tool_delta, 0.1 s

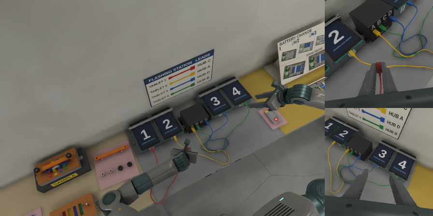R 349 1069 686, -47 78 42, 66 0 75, 58. L -2 1272 522, 14 82 56, 97 -1 -23, 15. Base. Camera 2179, -10 84 53, 99 11 0

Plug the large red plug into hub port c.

R500500500500500500500 L545533533516500479485 B500500500
